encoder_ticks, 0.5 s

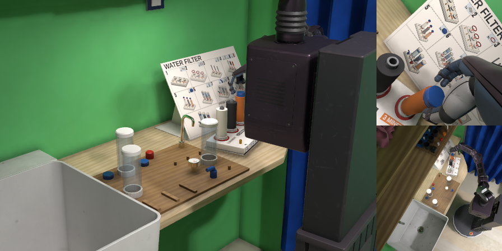R joints 83 72 -103 47 129 -46 -49, 495 -564 161, -2 -2 -100, 99 14 -3, 47, tips 12 10 104, 20 69 105, 5 69 105, -8 34 55, -18 33 49. Torso joints 720. Base. Camera -425 1012 733, 55 -75 -36, -81 -59 0
2992,2866,871,2581,3513,1521,1493,47,12,10,104,20,69,105,5,69,105,-8,34,55,-18,33,49,720,0,0,2048

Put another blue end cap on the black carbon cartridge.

3108,2917,827,2889,3226,1573,1861,46,12,10,104,20,69,105,5,70,105,-8,34,55,-18,32,50,720,0,0,2048
